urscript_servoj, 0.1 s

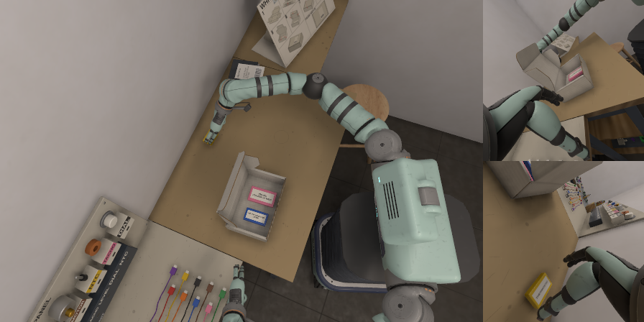R joints 82 72 -57 65 131 -69 -47, 688 -364 901, 30 -13 -94, 42 91 1, 81, tips 13 -9 104, 18 89 104, 3 89 105. L joints 69 59 -26 88 140 -99 -12, 561 185 932, -4 -18 -98, -12 98 -17, 81, tips 12 10 103, 17 -89 104, 4 -89 105. Torso joints 137. Base. Camera 483 184 1977, 8 -37 -93, -100 -4 -8
servoj([1.4384, 1.2645, -0.9866, 1.1384, 2.2792, -1.2115, -0.8158]) # right
rq_move(0) # right
set_thumb([0.013, -0.009, 0.104]) # right
set_index([0.018, 0.089, 0.104]) # right
set_middle([0.003, 0.089, 0.105]) # right
servoj([1.2039, 1.0332, -0.4616, 1.5421, 2.4491, -1.7343, -0.2094]) # left
rq_move(0) # left
set_thumb([0.012, 0.010, 0.103]) # left
set_index([0.017, -0.089, 0.104]) # left
set_middle([0.004, -0.089, 0.105]) # left
set_torso([0.137])
set_base([0.000, 0.000, 0.0000])

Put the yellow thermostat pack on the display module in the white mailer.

servoj([1.4293, 1.1623, -0.9778, 0.9745, 2.2501, -1.1974, -0.9026]) # right
set_thumb([0.013, -0.010, 0.104]) # right
set_index([0.018, 0.088, 0.104]) # right
servoj([1.2031, 1.0342, -0.4608, 1.5440, 2.4505, -1.7338, -0.2089]) # left
set_index([0.018, -0.088, 0.104]) # left
set_middle([0.004, -0.090, 0.105]) # left
